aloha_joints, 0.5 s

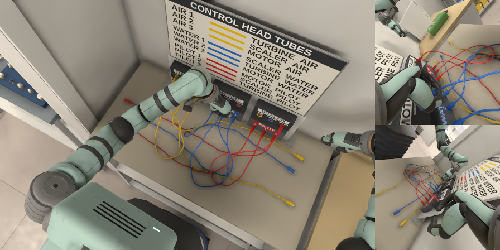R joints 72 66 -51 57 152 -106 -52, 561 -361 256, 15 0 -99, 1 100 0, 8, tips 15 25 90, 15 54 92, 5 36 62. L joints 59 13 -24 72 91 -101 -14, 546 -6 150, 10 1 -100, -9 100 0, 0, tips 14 -32 90, 16 -44 93, 6 -38 53. Torso joints 318. Base. Camera 99 -122 1130, 34 19 -92, 47 -88 -1
[1.026, 0.228, -0.420, 1.253, 1.592, -1.765, -0.236, 0.00, 0.014, -0.032, 0.090, 0.016, -0.044, 0.093, 0.006, -0.038, 0.053, 1.258, 1.148, -0.898, 0.988, 2.661, -1.842, -0.905, 0.09, 0.015, 0.025, 0.090, 0.015, 0.054, 0.092, 0.005, 0.036, 0.062, 0.318, 0.000, 0.000, 0.000]

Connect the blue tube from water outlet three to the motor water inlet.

[1.107, 0.209, -0.394, 1.056, 1.699, -1.809, -0.229, 0.00, 0.018, -0.053, 0.076, 0.021, -0.024, 0.075, 0.006, -0.038, 0.053, 1.257, 1.148, -0.897, 0.989, 2.661, -1.842, -0.905, 0.10, 0.015, 0.025, 0.090, 0.014, 0.054, 0.092, 0.005, 0.036, 0.062, 0.318, 0.000, 0.000, 0.000]
